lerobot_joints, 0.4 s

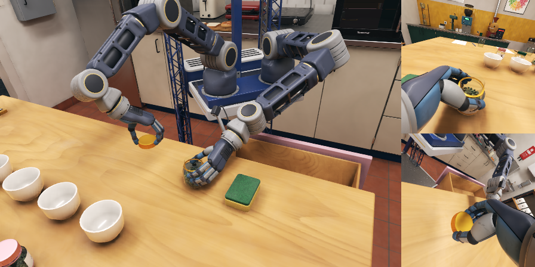R joints 56 47 8 70 20 90 -138, 570 -489 1005, 1 0 -100, 9 100 0, 46, tips 13 11 105, 18 69 105, 3 70 105, -11 63 102. L joints -2 75 64 86 26 -11 -24, 683 -388 953, -28 -80 -53, -94 34 0, 53, tips 14 -7 105, 18 -70 106, 3 -74 105, -11 -73 102. Torso joints 543. Camera 1257 -499 1456, -81 20 -56, 29 96 -7
{"right_j1.pos": 55.7, "right_j2.pos": 47.0, "right_j3.pos": 8.2, "right_j4.pos": 69.6, "right_j5.pos": 20.2, "right_j6.pos": 90.4, "right_j7.pos": -138.3, "right_grip.pos": 57, "right_thumb_x.pos": 13.2, "right_thumb_y.pos": 10.8, "right_thumb_z.pos": 104.6, "right_index_x.pos": 18.2, "right_index_y.pos": 68.9, "right_index_z.pos": 105.3, "right_middle_x.pos": 3.4, "right_middle_y.pos": 69.5, "right_middle_z.pos": 105.0, "right_ring_x.pos": -10.8, "right_ring_y.pos": 62.6, "right_ring_z.pos": 101.9, "left_j1.pos": -1.8, "left_j2.pos": 74.9, "left_j3.pos": 63.9, "left_j4.pos": 85.7, "left_j5.pos": 26.4, "left_j6.pos": -11.1, "left_j7.pos": -23.6, "left_grip.pos": 65, "left_thumb_x.pos": 13.6, "left_thumb_y.pos": -6.7, "left_thumb_z.pos": 104.9, "left_index_x.pos": 17.8, "left_index_y.pos": -69.8, "left_index_z.pos": 105.5, "left_middle_x.pos": 3.3, "left_middle_y.pos": -73.8, "left_middle_z.pos": 105.4, "left_ring_x.pos": -10.9, "left_ring_y.pos": -73.1, "left_ring_z.pos": 102.3, "t1.pos": 543.4}

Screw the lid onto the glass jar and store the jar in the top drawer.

{"right_j1.pos": 47.6, "right_j2.pos": 49.3, "right_j3.pos": 11.6, "right_j4.pos": 62.4, "right_j5.pos": 15.4, "right_j6.pos": 97.1, "right_j7.pos": -140.0, "right_grip.pos": 39, "right_thumb_x.pos": 16.0, "right_thumb_y.pos": 48.4, "right_thumb_z.pos": 92.5, "right_index_x.pos": 17.0, "right_index_y.pos": 44.7, "right_index_z.pos": 99.5, "right_middle_x.pos": 4.1, "right_middle_y.pos": 55.4, "right_middle_z.pos": 101.5, "right_ring_x.pos": -10.4, "right_ring_y.pos": 59.1, "right_ring_z.pos": 101.3, "left_j1.pos": 0.5, "left_j2.pos": 76.7, "left_j3.pos": 66.4, "left_j4.pos": 91.3, "left_j5.pos": 23.6, "left_j6.pos": -15.6, "left_j7.pos": -23.4, "left_grip.pos": 47, "left_thumb_x.pos": 15.4, "left_thumb_y.pos": -44.1, "left_thumb_z.pos": 95.8, "left_index_x.pos": 17.0, "left_index_y.pos": -47.8, "left_index_z.pos": 101.6, "left_middle_x.pos": 4.1, "left_middle_y.pos": -60.8, "left_middle_z.pos": 103.3, "left_ring_x.pos": -10.6, "left_ring_y.pos": -66.9, "left_ring_z.pos": 102.1, "t1.pos": 543.4}
